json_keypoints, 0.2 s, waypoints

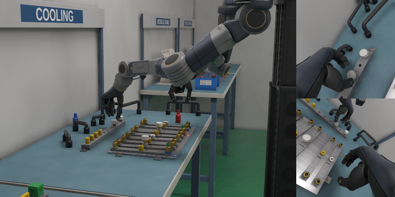R 303 -145 125, 0 0 -100, 98 -18 0, 35, tips 15 22 124, 23 71 125, 7 72 126, -10 40 66, -21 39 60. L 591 -91 69, 0 0 -100, -72 69 0, 35, tips 15 -22 124, 24 -72 125, 6 -72 125, -10 -41 66, -21 -39 59. Base. Camera 379 1584 440, 4 -98 -18, -100 -4 0
{"right": {"points": [302.7, -145.5, 244.6, 276.0, -140.1, 124.5, 329.8, -150.2, 124.6], "thumb": [15.0, 21.8, 124.4], "index": [23.4, 71.3, 125.1], "middle": [6.6, 71.9, 125.6], "ring": [-10.3, 40.5, 65.7], "little": [-21.0, 38.7, 59.8]}, "left": {"points": [591.1, -91.4, 189.2, 571.4, -72.1, 69.3, 611.1, -110.1, 69.2], "thumb": [15.4, -21.8, 124.4], "index": [24.0, -71.8, 125.4], "middle": [6.3, -71.8, 125.1], "ring": [-9.7, -40.6, 66.1], "little": [-21.0, -39.0, 59.4]}, "base": [0.0, 0.0, 0.000]}

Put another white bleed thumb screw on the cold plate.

{"right": {"points": [302.6, -145.3, 244.6, 276.0, -140.0, 124.6, 329.8, -150.2, 124.7], "thumb": [14.4, 21.9, 124.5], "index": [23.4, 71.4, 125.1], "middle": [6.7, 72.0, 125.6], "ring": [-10.4, 40.4, 65.7], "little": [-21.5, 38.6, 59.9]}, "left": {"points": [588.2, -87.6, 177.4, 569.4, -69.3, 57.1, 609.4, -106.9, 57.7], "thumb": [16.1, -22.0, 124.7], "ring": [-9.7, -40.6, 65.6], "little": [-21.6, -38.7, 59.4]}, "base": [0.1, 0.0, 0.000]}
